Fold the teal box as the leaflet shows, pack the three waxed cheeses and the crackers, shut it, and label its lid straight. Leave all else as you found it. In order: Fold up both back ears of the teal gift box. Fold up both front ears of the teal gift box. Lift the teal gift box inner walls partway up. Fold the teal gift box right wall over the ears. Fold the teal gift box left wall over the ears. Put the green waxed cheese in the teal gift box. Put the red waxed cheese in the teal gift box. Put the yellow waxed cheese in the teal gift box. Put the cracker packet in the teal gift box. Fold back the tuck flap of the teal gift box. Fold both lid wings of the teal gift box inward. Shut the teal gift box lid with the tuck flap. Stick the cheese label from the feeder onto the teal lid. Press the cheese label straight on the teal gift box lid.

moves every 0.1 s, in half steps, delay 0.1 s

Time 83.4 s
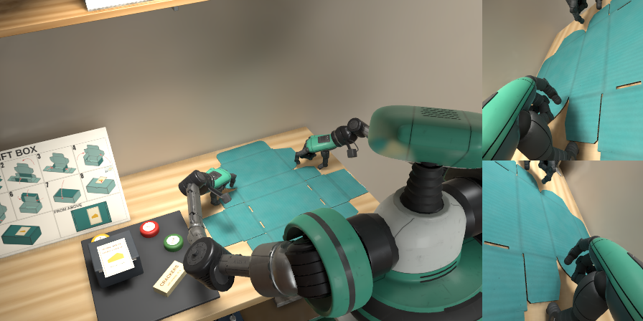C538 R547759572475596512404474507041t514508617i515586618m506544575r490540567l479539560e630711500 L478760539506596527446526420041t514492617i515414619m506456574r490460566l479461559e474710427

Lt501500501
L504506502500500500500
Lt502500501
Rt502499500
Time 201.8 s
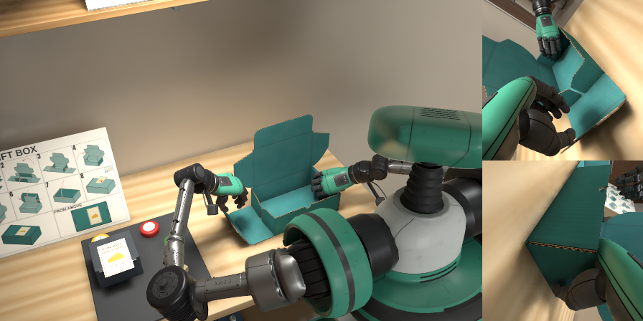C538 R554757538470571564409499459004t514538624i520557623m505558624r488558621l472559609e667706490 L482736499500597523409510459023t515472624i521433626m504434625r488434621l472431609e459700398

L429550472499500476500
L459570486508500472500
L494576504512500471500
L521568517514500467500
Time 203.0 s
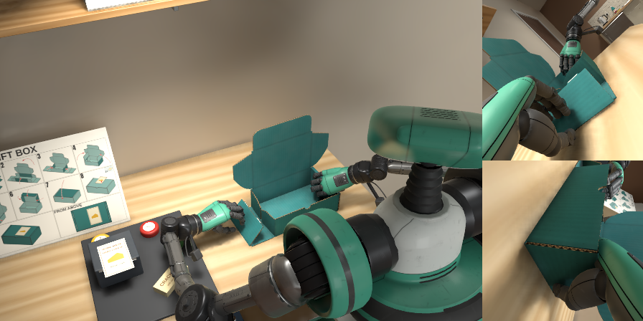C538 R554757538471571565409500459005t514538624i520557623m505558624r488558621l472559609e667706490 L488758502553575540431565468021t515472624i521438624m504434625r488434621l472431609e471719402

L521504511500500498500t500501501i500494501
L516504507i500495501
Lt501497500i501500500m500501500r500504500l500504500
Lt502492498i500504499m500502499r500505500l500506500
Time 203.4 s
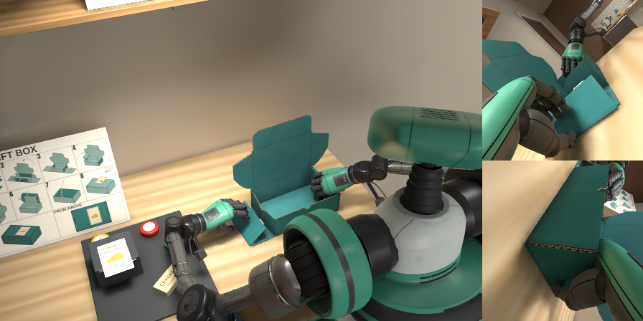C538 R554757538471571565409500459005t514538624i520557623m505558624r488558621l472559609e667706490 L490757503554574541432566468027t514476625i521433625m504434625r488434621l472432609e471720403

Li500505499
L510504507500502498500r500502500
L506494504
L504484504
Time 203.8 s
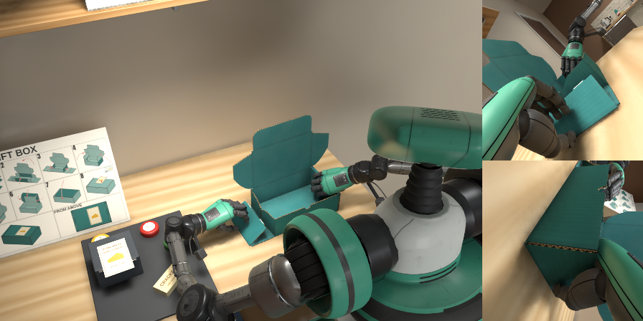C538 R554757538471571565409500459005t514538624i520557623m505558624r488558621l472559609e667706490 L490757503554574541432567468024t514475624i521437625m504435624r488439621l472437609e471720403

L508472504
L514464507
L520462509
L525462511
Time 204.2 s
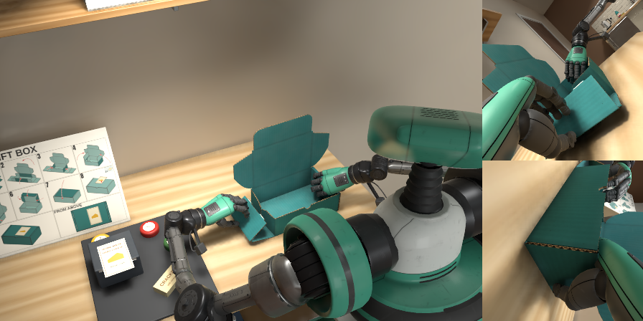C538 R554757538471571565409499459005t514538624i520557623m505558624r488558621l472559609e667706490 L491751504554574541432567469025t514476624i521438624m504435624r488439621l472437609e470719402

L531464514
L535468516
L539474516
L535482514t502493499
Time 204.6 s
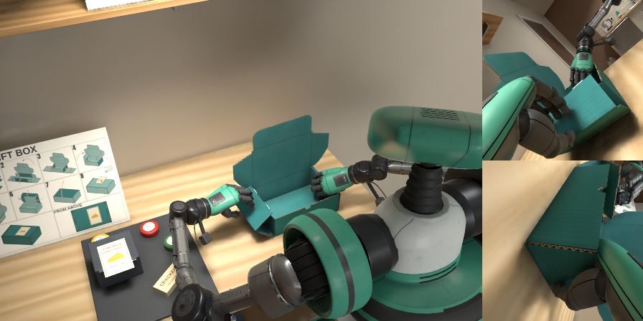C538 R554757538471571565409500459005t514538624i520557623m505558624r488558621l472559609e667706490 L495744506554574541432567469021t513473623i521438624m504435624r488439621l472437609e469717401

L522494509
hold
Lt503501501i500499501m500499501
Lt502503501i500498500
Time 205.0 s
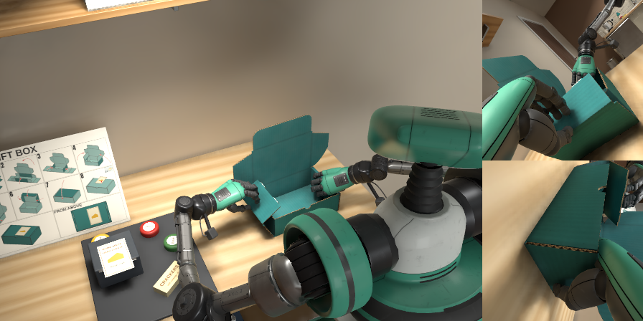C538 R554757538471571565409500459005t514538624i520557623m505558624r488558621l472559609e667706490 L498741507554573541433567469016t513468622i521438624m504435624r488439621l472437609e469718402

L494508498i500498500l500499500
L475518489t502505501i500497500m500498500r500497500l500496500e492494494
L459530484t502507502i500495501m500497500r500493500l500492500
L455542483500500498500i500494501m500497500r500492500l500492500
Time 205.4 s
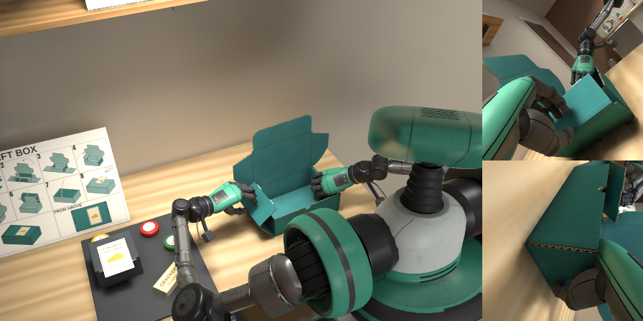C538 R554757538471571565409499459005t514538624i520557623m505558624r488558621l472559610e667706490 L495743505554573541433567469021t514471623i521436625m504433625r488437621l472435609e469717401

L465550488
L480558495500500496500i500497500
L492552500t500501500
L498532502500500498500
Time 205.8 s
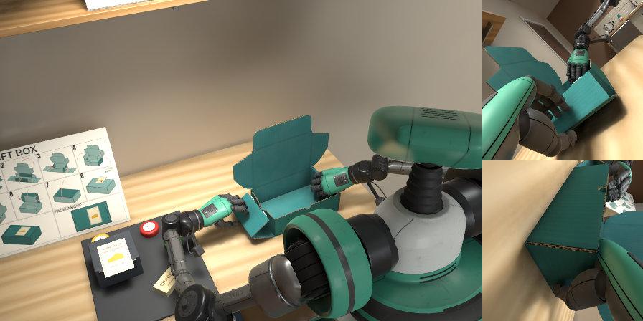C538 R554757538471571565409499459005t514538624i520557623m505558624r488558621l472559610e667706490 L489753503557571541435569470030t515475625i521430625m504431625r488430621l472428609e470719402

hold
L500502504
hold
Li500501501
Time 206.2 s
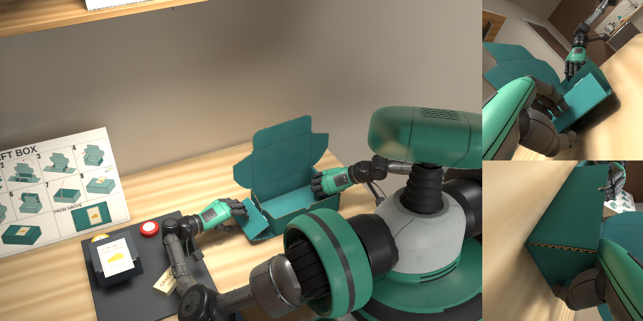C538 R554757538471571565409499459005t514538624i520557623m505558624r488558621l472559610e667706490 L489756502557571542435570470030t515476625i521429625m504431625r488430621l472428609e472720403

hold
L504500504
L508500506
L512496509
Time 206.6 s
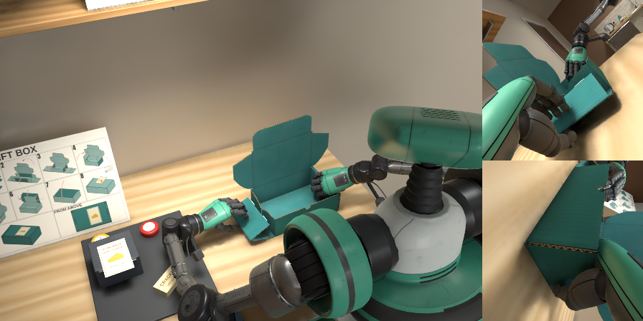C538 R554757538471571565409499459005t514538624i520557623m505558624r488558621l472559610e667706490 L489755503557571542435570470030t515476625i521431626m504431625r488430621l472428609e472720403

L514490509500500498500
L512486507
L508484504i500500499
L512476507
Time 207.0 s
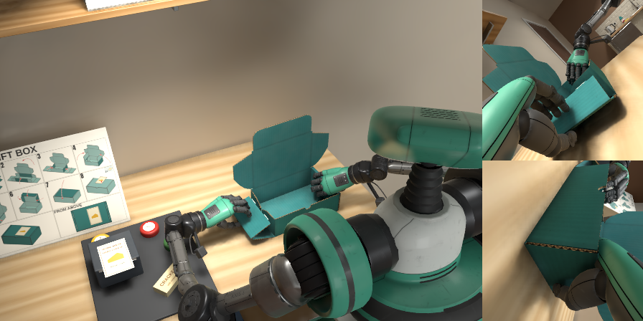C538 R554757538471571565409499459005t514538624i520557623m505558624r488558621l472559610e667706490 L491753504558570542436570470030t515476625i521431626m504431625r488430621l472428609e472720403

L519462511e490490493
L531454516e490490495
L545460521e498494502
L555476527502498500500e506504506
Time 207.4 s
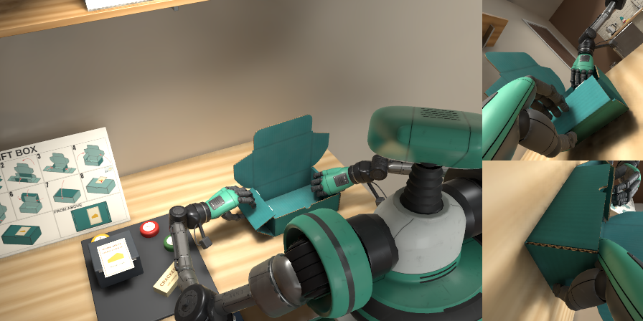C538 R554757538470571564409499459005t514538624i520557623m505558624r488558621l472559609e667706490 L496745506557571542435570470031t515477625i521431625m504431625r488430621l472428609e470719402

L558492531504496502500t501498499e509508511
L548502529504496504500
L527502518t501497499
hold
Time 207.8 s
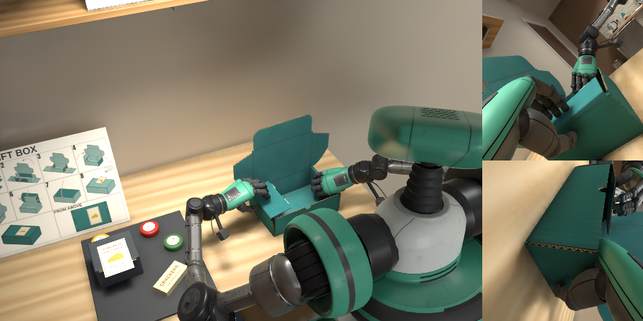C538 R554757538470571564409499459005t514538624i520557623m505558624r488558621l472559609e667706490 L506743511555571544435569470030t515476624i521431625m504431625r488430621l472428609e472720404

Lt500499500i500499500r500501500l500501500
Lt500496500i500502500m500501500r500506500l500506500
L502502506500498506500t500494499m500502499
L506506508497496520500i500503499
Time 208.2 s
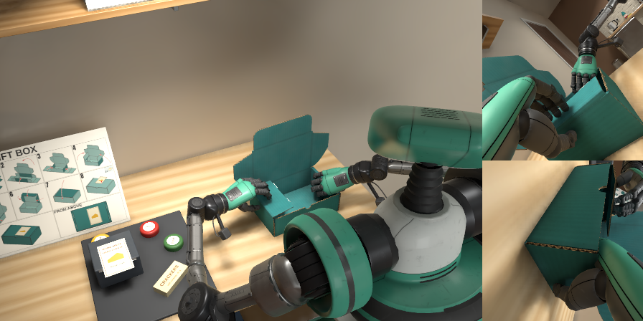C538 R554757538470571564409499459005t514538624i520557623m505558624r488558621l472559609e667706490 L506743511555571545434569470029t515475624i521430625m504432625r488434621l472432609e472720404

L507508510494494532500t500495499i500504499m500502500r500502500l501502500
L509508511494492536500t499498500i500502500
L509508511496492536500t499500500
L509512511498492536500t499501500m500499500
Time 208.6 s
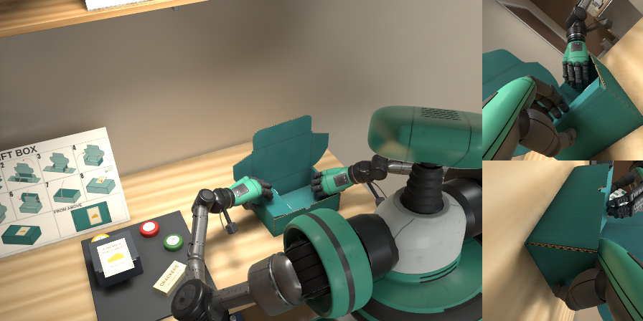C538 R554757538471571565409500459005t514538624i520557623m505558624r488558621l472559610e667706490 L507745513536582544423553465024t516472624i521432625m504434625r488437621l473435609e469716403

L509514511500492536500t499501500i500499500
L510516509502492536500
L508516506504494536500
L508516506506494536500t501500500
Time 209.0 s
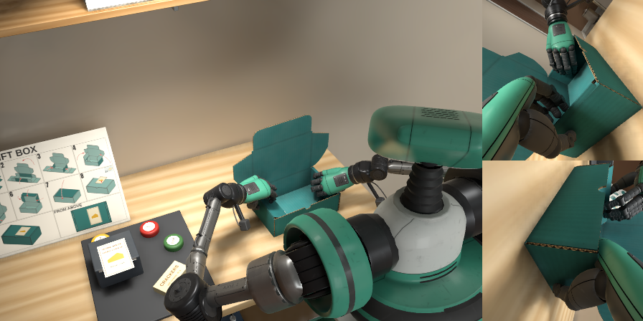C538 R554757538471571565409500459005t514538624i520557623m505558624r488558621l472559610e667706490 L507747514511588545414531460028t515475624i521431625m504433625r488437621l473435609e466712403

L506518508508494537500e490484503
L506520508512496535500
L504520506516498535500t501497500
L504520506518498533500t500496500i500502500
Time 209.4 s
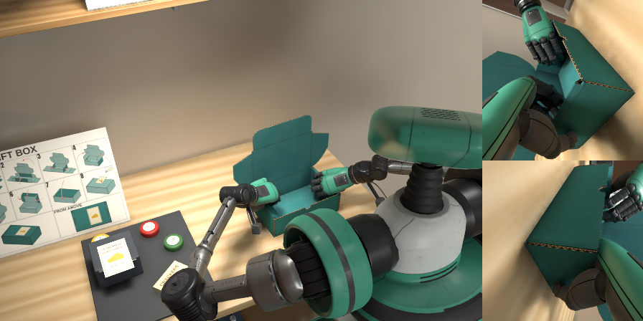C538 R554757538471571565409499459005t514538624i520557623m505558624r488558621l472559610e667706490 L508751516488585551410512459030t515477624i521430625m504433625r488437621l473435609e464709404

L502522506518498531500t500495500
L502522508520498529500t500497500
L502518508519500525500i500501500
L502510506511500515500t500498499
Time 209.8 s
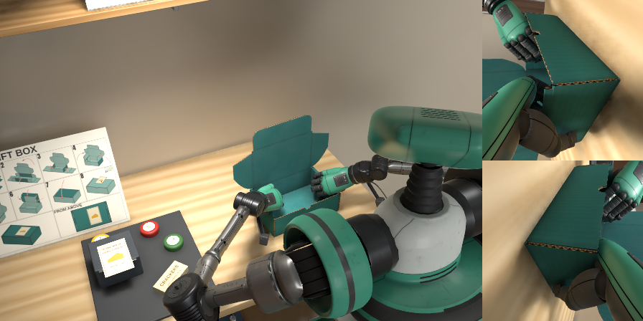C538 R554757538471571565409500459005t514538624i520557623m505558624r488558621l472559610e667706490 L507754517469573562409498458029t515476625i521431625m504433625r488437621l473435609e465711402

Lt500498499
Lt500498500
Li500501500
L498502502500500498500t501491499i500503500m500501500
L492504502502500496500t502480495i500508498m500504499
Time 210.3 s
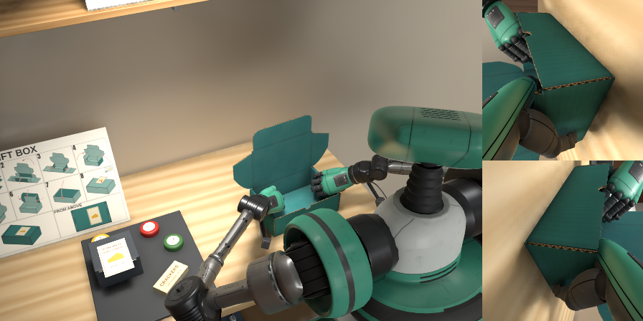C538 R554757538471571565409500459005t514538624i520557623m505558624r488558621l472559609e667706490 L507754517467569564409495458030t515477625i521431625m504433625r488437621l473435609e466713401

L488506501502500494500t502477493i500511497m501505498
L486506501502500494500t502478493i499514496m501506498r500501500l500501500
L490506501502500494500i499515496r500502500l500502500
Lt503482494i499516496m500505499
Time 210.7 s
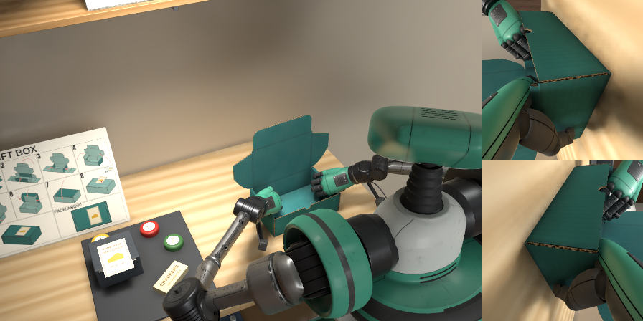C538 R554757538471571565409500459005t514538624i520557623m505558624r488558621l472559610e667706490 L505755516469569565409499458020t515469623i521431625m504436624r488437621l473435609e465712400

L496504504t504482494i500517495m500507498
Lt504481494m500507498r500501500l500501500
Lt504480493i499517495m500508498r500501500
L498506504t505479492i499518494r500502500l500502500
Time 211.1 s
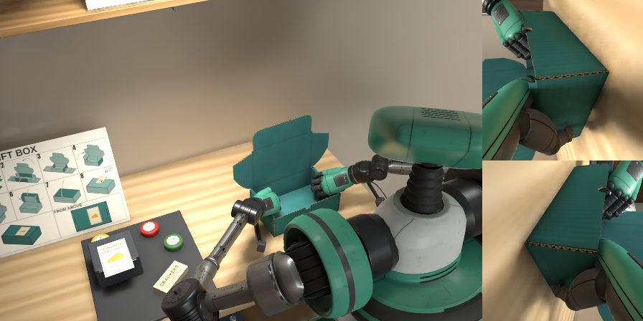C538 R554757538471571565409500459005t514538624i520557623m505558624r488558621l472559610e667706490 L505755516470569566409501458016t514466623i522433625m504437624r488439621l473437609e465711399

L498508504t505478492i499519494m500509497
L498514504t505476491i499519494
L498518504
L498522506t506475490m500508497r500501500l500501500
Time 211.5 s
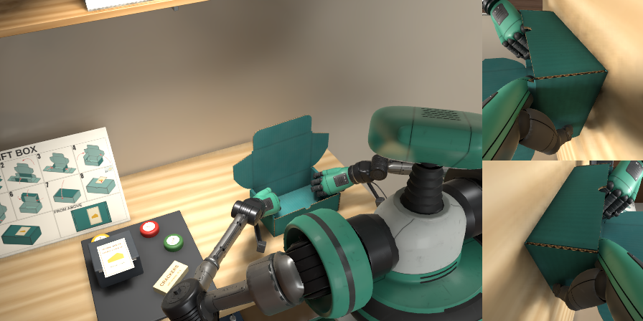C538 R554757538471571565409500459005t514538624i520557623m505558624r488558621l472559610e667706490 L505755516470569566409501458013t514465622i521436625m504439624r488441621l473439609e465711399

L498524506
Lt505474489i499514495m500506498
hold
hold
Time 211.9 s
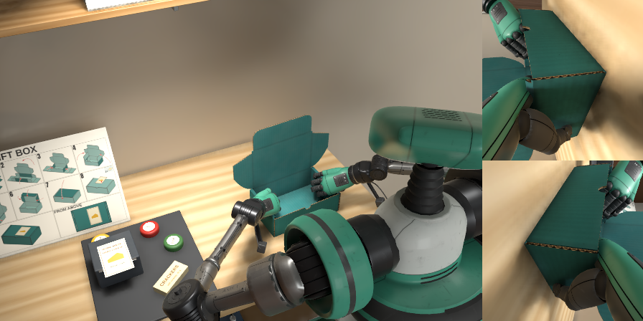C538 R554757538471570565409500459005t514538624i520557623m505558624r488559621l472559610e666706490 L505756516470569565410501457010t513465622i521439625m504441624r488441621l473440609e465712399

hold
L500524506
L500526506t505480492i500510496m500504498
L500530506t505484495i500508497m500502499
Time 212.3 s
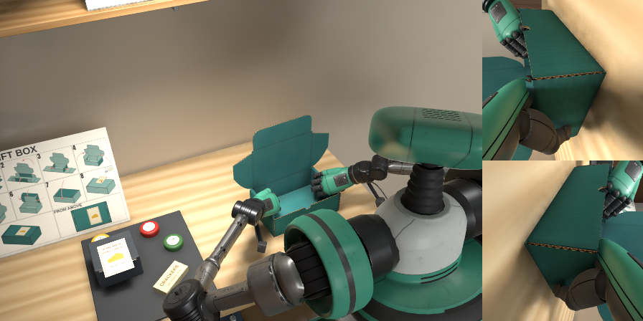C538 R554757538471571565409500459005t514538624i520557623m505558624r488559621l472559610e666706490 L505756516469570565410501457010t512465622i520439624m504441624r488441621l473440609e465712399

R502522502 L498532506t505487496i500506498
L498534506t505489497i500505499m501501500
L498536504t504490497i500504499m501500500
L498538504502504502500t504490497i500503499
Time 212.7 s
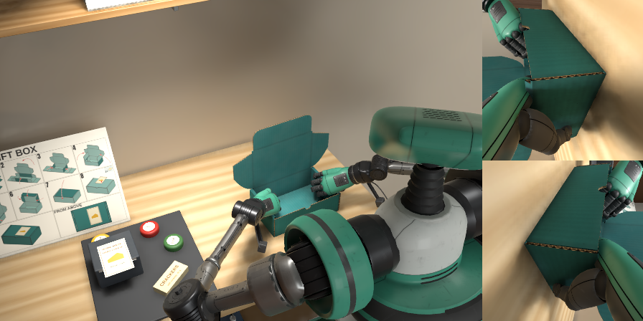C538 R554757538471570565409500459005t514538624i520557623m505558624r488559621l472559610e666706490 L505756516470570564410501457011t512466623i521440624m504441624r488442621l473440609e465712400

L496540504t504491497i500502499
Lt504491498
hold
Lt504491498i500501500
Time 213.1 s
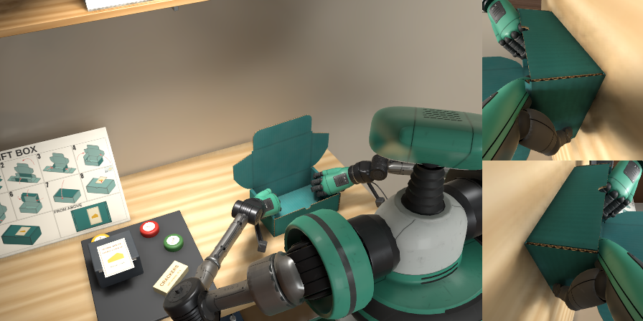C538 R554757538471570565409499459005t514538624i520557623m505558624r488559621l472559610e666706490 L505757516470572563410501457012t512468623i521441624m505441624r488442621l473440609e465712400

Li500500501m500499501
hold
L494532504t504488497i500502499m499500500
L494528504t505478492i500507497m500503498
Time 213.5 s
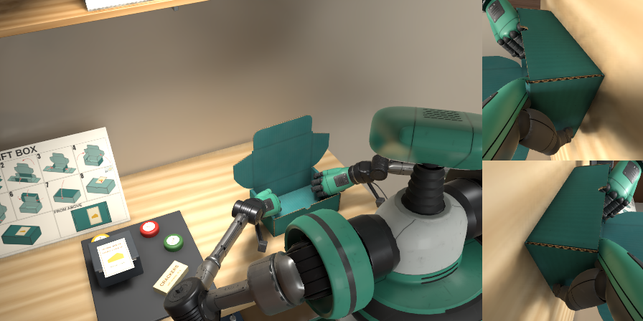C538 R554757538471570565409500460005t514538624i520557623m505558624r488559621l472559610e666706490 L505757516470572563410500457012t512468623i521441625m505440624r488442621l473440609e465712400

L494522504t506472488i500511495m500505497
L494518504t506472488m500504498
L496514504t506471488i499512496m500505499r500502500l500501500
L498508504
